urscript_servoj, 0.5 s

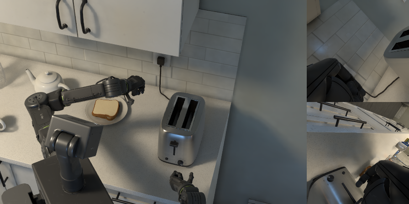R joints 50 37 -68 113 -107 36 62, 484 54 1054, 75 62 -23, -65 62 -43, 25, tips 12 13 105, 13 65 105, 6 37 62, -9 34 56, -18 33 50. L joints -5 74 14 120 35 -64 50, 511 454 1138, 35 16 -92, -87 -30 -38, 0, tips 18 -37 68, 14 -40 104, 5 -37 62, -8 -34 55, -19 -32 50. Torso joints 818. Camera -126 -798 2490, 34 62 -71, 88 -48 1
servoj([0.8796, 0.6386, -1.1789, 1.9782, -1.8656, 0.6242, 1.0810]) # right
rq_move(175) # right
set_thumb([0.012, 0.013, 0.105]) # right
set_index([0.013, 0.065, 0.105]) # right
set_middle([0.006, 0.037, 0.062]) # right
set_ring([-0.009, 0.034, 0.056]) # right
set_little([-0.018, 0.033, 0.050]) # right
servoj([-0.0941, 1.2934, 0.2358, 2.1004, 0.6085, -1.1169, 0.8756]) # left
rq_move(255) # left
set_thumb([0.018, -0.037, 0.068]) # left
set_index([0.014, -0.040, 0.104]) # left
set_middle([0.005, -0.037, 0.062]) # left
set_ring([-0.008, -0.034, 0.055]) # left
set_little([-0.019, -0.032, 0.050]) # left
set_torso([0.818])

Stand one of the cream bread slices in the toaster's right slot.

servoj([0.8790, 0.6379, -1.1796, 1.9752, -1.8634, 0.6228, 1.0771]) # right
set_ring([-0.008, 0.034, 0.055]) # right
set_little([-0.017, 0.033, 0.050]) # right
servoj([-0.4798, 0.7698, 0.4070, 2.1412, -0.2405, -1.0637, 1.1915]) # left
set_thumb([0.018, -0.038, 0.068]) # left
set_ring([-0.008, -0.034, 0.056]) # left
set_little([-0.018, -0.032, 0.050]) # left
